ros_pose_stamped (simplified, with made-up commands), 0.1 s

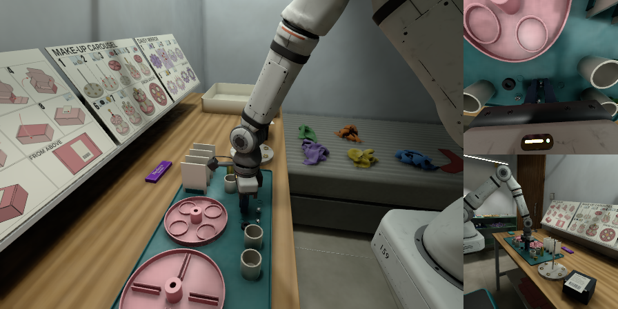R 457 -225 20, 0 0 -100, 17 -98 0, 12. Camera 468 288 483, 5 -87 -50, -100 -7 2
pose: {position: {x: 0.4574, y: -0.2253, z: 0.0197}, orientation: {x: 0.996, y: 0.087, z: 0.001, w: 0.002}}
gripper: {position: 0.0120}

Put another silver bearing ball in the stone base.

pose: {position: {x: 0.4576, y: -0.2260, z: 0.0264}, orientation: {x: 0.996, y: 0.087, z: 0.001, w: 0.002}}
gripper: {position: 0.0000}
